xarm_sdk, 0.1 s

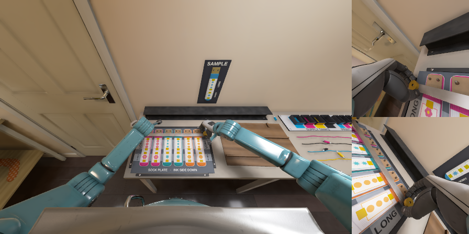R 482 -172 33, 4 0 -100, 94 33 4, 26, tips 15 26 124, 24 67 125, 7 67 125. L 484 211 35, 4 3 -100, -66 -75 -5, 25, tips 15 -26 124, 24 -65 126, 6 -67 125. Base. Head 0 50. Camera 110 0 629, 64 0 -77, 0 -100 0
right.set_servo_cartesian([482.0, -171.6, 33.0, 177.5, 0.6, 109.2])
right.set_gripper_position(231)
right.move_thumb(15.3, 26.0, 124.0)
right.move_index(24.1, 66.8, 125.2)
right.move_middle(6.7, 67.3, 124.9)
left.set_servo_cartesian([484.0, 210.6, 34.6, -177.2, -0.3, -41.3])
left.set_gripper_position(223)
left.move_thumb(14.8, -25.8, 124.1)
left.move_index(23.8, -65.5, 125.6)
left.move_middle(6.4, -66.6, 125.2)
base.move(0.0, 0.0, 0.0)
head.move(0.1, 50.0)

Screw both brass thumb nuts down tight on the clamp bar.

right.set_servo_cartesian([483.5, -172.7, 34.2, 177.2, -0.1, 131.4])
right.set_gripper_position(178)
right.move_thumb(15.1, 28.4, 124.0)
right.move_index(24.1, 62.8, 125.2)
right.move_middle(6.6, 63.5, 124.9)
left.set_servo_cartesian([483.7, 209.1, 35.2, -177.0, 0.3, -19.1])
left.set_gripper_position(183)
left.move_thumb(15.1, -26.2, 124.0)
left.move_index(23.7, -61.9, 125.6)
left.move_middle(6.2, -64.3, 125.1)
head.move(0.0, 49.9)
